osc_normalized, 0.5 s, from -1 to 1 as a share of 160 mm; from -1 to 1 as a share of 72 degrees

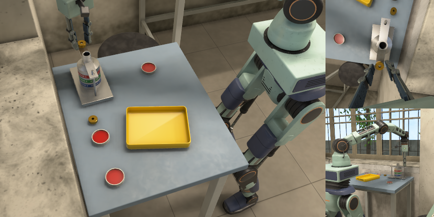R 658 -240 151, 1 -1 -100, 90 44 0, 39. Base. Camera 733 699 929, -24 -58 -78, -95 32 5

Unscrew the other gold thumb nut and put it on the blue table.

[0.003, 0.000, -0.002, 0.005, -0.007, -0.795, 0.43, 0.000, 0.000, 0.000]
